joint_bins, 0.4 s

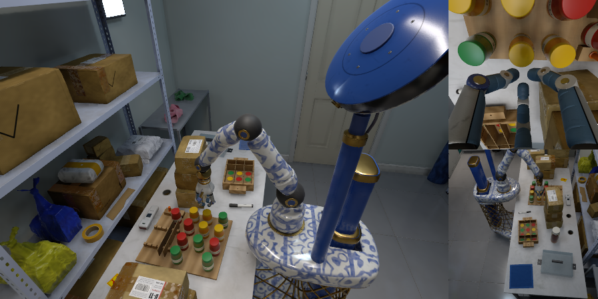R joints -4 26 -17 120 12 35 10, 446 -72 136, 1 -1 -100, 87 -50 1, 15, tips 0 -15 146, 13 8 147, -13 8 146. Torso joints 539. Base. Camera 145 749 1041, 20 -81 -56, -98 -21 -3

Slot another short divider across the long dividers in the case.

108 154 142 78 120 151 133 26 128 128 128 128 128 128 128 128 128 128 128 128 128
